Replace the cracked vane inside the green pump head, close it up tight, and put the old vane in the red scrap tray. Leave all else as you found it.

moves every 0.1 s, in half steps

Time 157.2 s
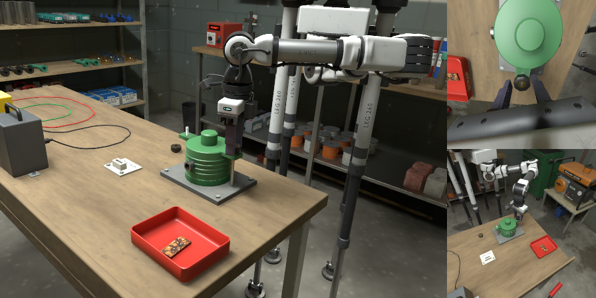C524 R511589445501600500526500597041e600530448

R499500502498384499500e499476506
R499500502500386500500
R500500500500386500500
R501500498500384500500e500486504
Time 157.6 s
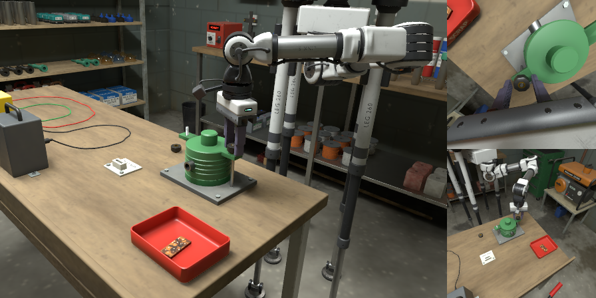C524 R511589445501600500447501585041e600525449

R500500500498384499500e502500501
R500500500498384499500
R500500500498384499500e501506498
R500498500499384502500e501506498
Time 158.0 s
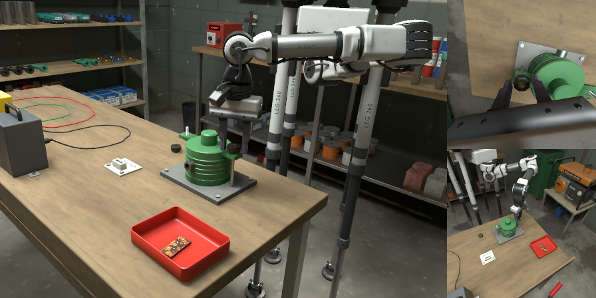C524 R511589445501600500402501519041e599524450

R499502502499384502500e503502499
R500500500500384500500e501504498
R500500500500392500500
R500500500500430500500
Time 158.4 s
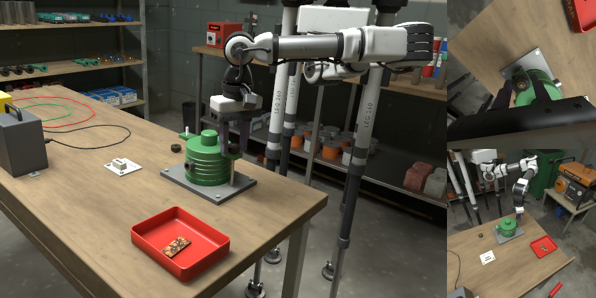C524 R511589445500600500417500445041e600525449

R500500500500470500500
hold
R500500500500500500460
hold
hold
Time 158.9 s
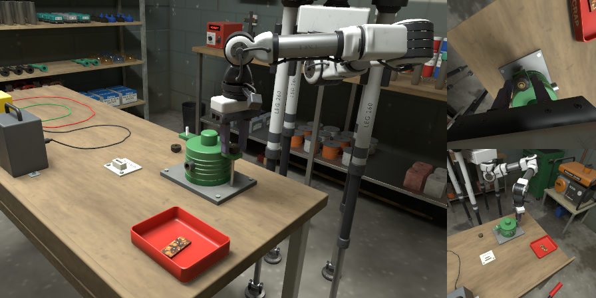C524 R511589445500600500420500440041e600523450

hold
hold
hold
hold
hold
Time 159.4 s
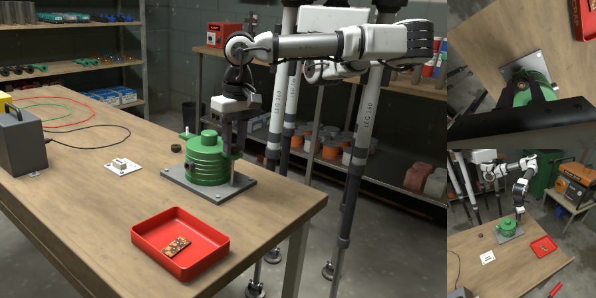C524 R511589445500600500420500440029e600523450

R501500498500542500500e498518495
R501500498500584500500
R501500498500604500500
R501500498500604500500
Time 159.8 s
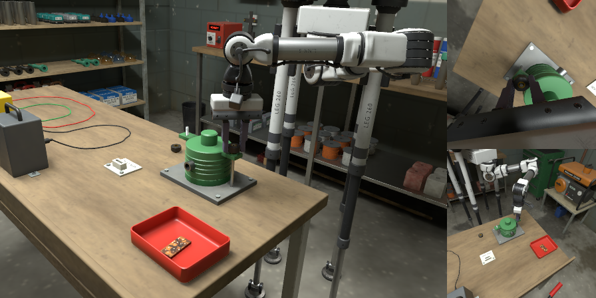C524 R511589445501600500400501492029e600528449

R501500498500604500500
R501500498500604500500
R501500498500604500500
R501500498500604500500
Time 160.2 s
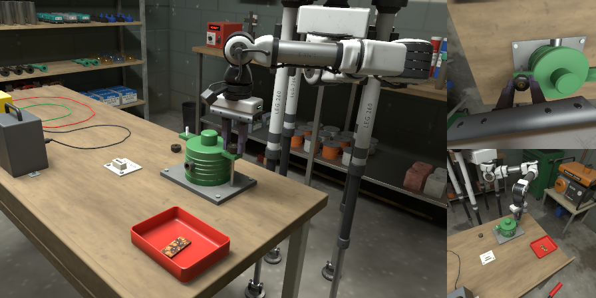C524 R511589445501600500421501561029e600533447

R501500498500604500500
R501500498500604500500e501528494
R501500498500606500500
R501500498500606500500
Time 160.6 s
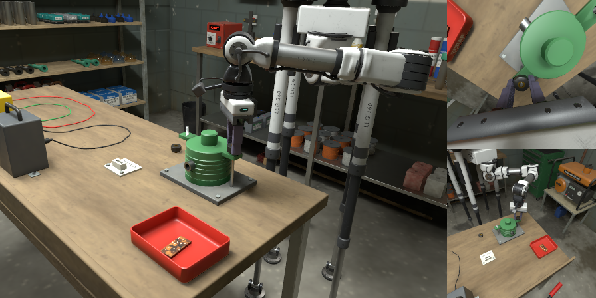C524 R511589445501600499484501599029e600538446

R501500498500604500500
R502500496500604500500
R502500496500604500500
R501500498500604500500
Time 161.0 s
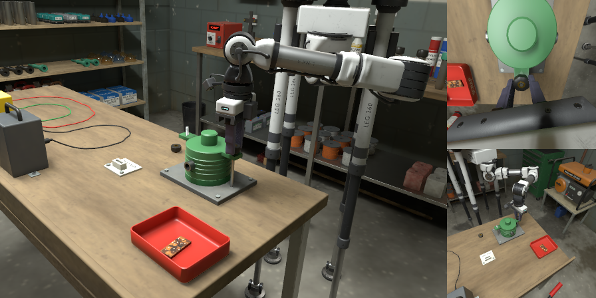C524 R511589445500600500555500584029e600541445

R501500498500604500500
R501500498500602500500
R501500498500584500500
R501500498500562500500e501484503
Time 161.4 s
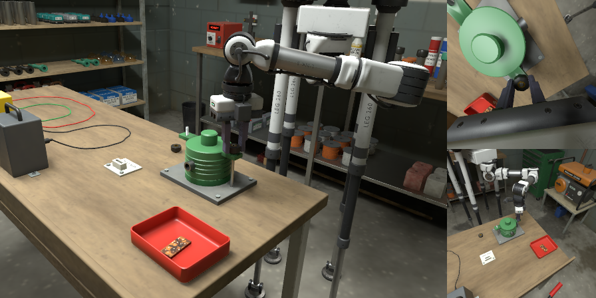C524 R511589445500600500594500534029e599544445

R501500498500550500500
R501500498500548500500
R501500498500550500500
R501500498500546500500
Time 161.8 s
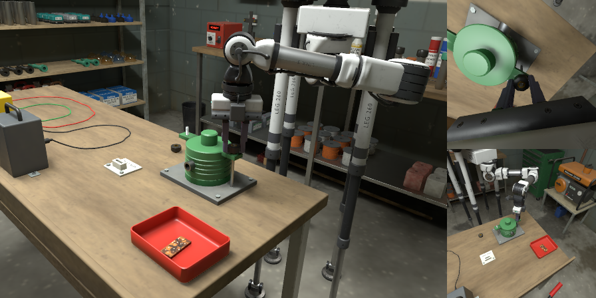C524 R510589445500600500600500500029e599543445

R501500498500530500500
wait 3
R500500500
hold
hold
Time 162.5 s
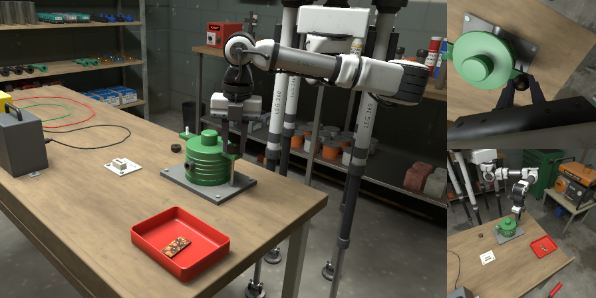C524 R510589445500600500600500491029e599543445

hold
R500500500500500500517
hold
hold
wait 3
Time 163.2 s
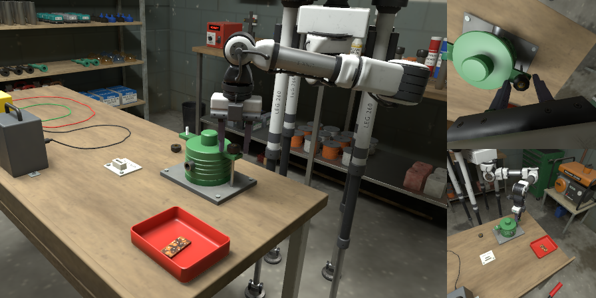C524 R510589445500600500600500491046e599543445

R500498500
R501490498
R501478498500498500500
R499462502500492500500
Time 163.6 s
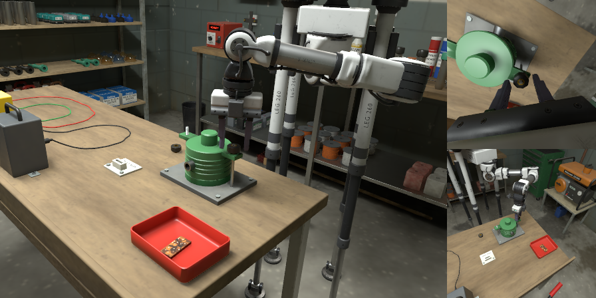C524 R511586445500600500600500492046e599542445

R494450513500482500500e490442509
R484446526501466498500e486426511
R471452542500450500500e471432511
R456468560500436500500e456450507
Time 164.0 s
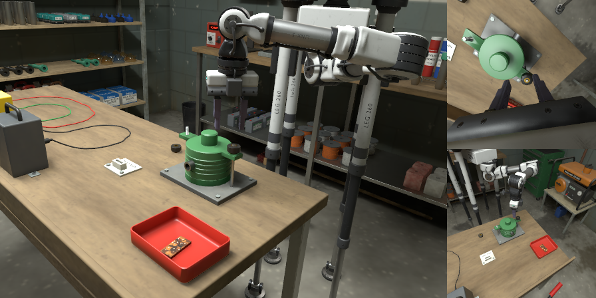C524 R506576451500600500598500519046e596530447

R447482575500426500500
R441492585500420500500
R439498589500418500500e425474507
R439500589500418500500e418492503
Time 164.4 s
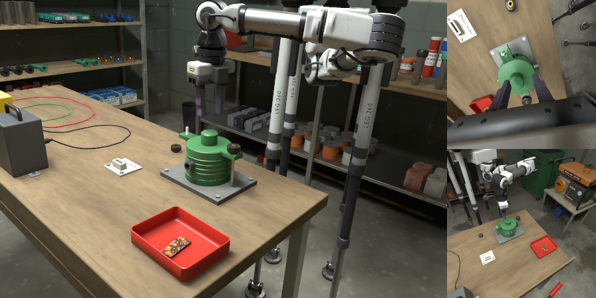C524 R494575468501600499572500569046e583522449

R437500588500420500503e416492507
R438500586500420500500e414500508
R441506585500418500500e414502512
R446518579499418502500e419518510
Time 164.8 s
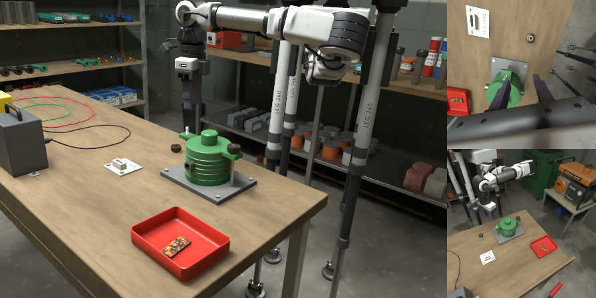C524 R481575486501600499523500597049e565521450

R451536568499418502500e429516513
R460558557500418500500e442514512
R467576545500420500500
R475588537500422500500
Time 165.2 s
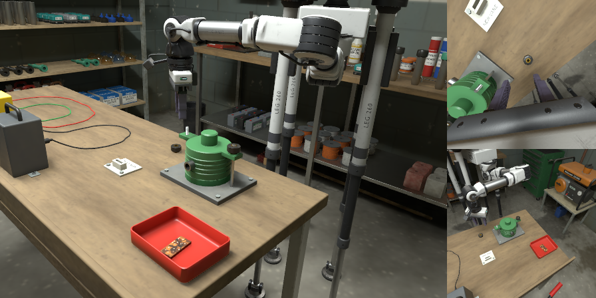C524 R473588497501600499467501594049e551524453

R481588529499430502500
R484578521499444502500
R489562515502462501500
R494544508502478501500
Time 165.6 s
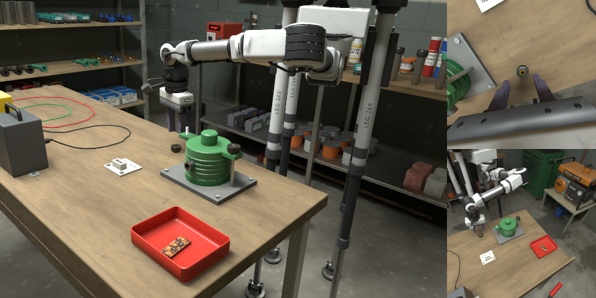C524 R470603501501600500436501577049e545528455

R497528503
R500516500
R500508500
R500504500
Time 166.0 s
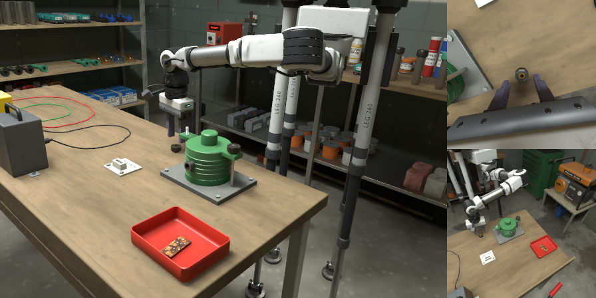C524 R470606501501600500435501576049e544530454

hold
hold
R500506500500494500500
R498512499500488500500
R498522499500486500500
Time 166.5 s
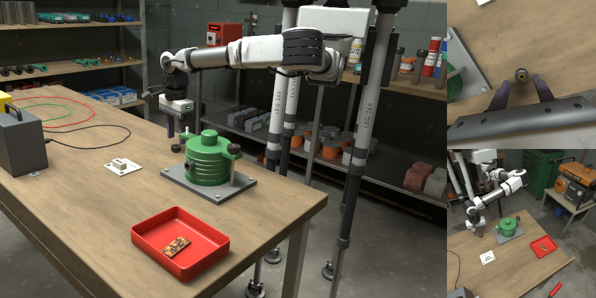C524 R470608501501600500432500573049e544530454

R498530499498486499500
R498532499498488499500
R497528501500492500500
R497520501
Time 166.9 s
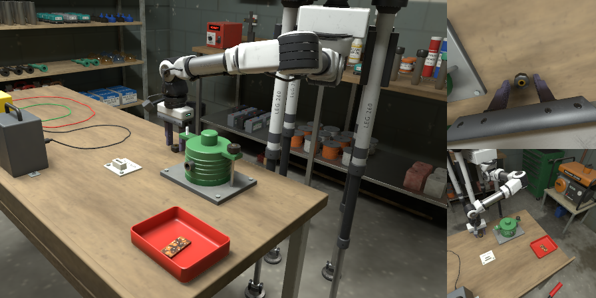C524 R469614501501600500426501567049e542532455

R500512500
R500506500
hold
hold
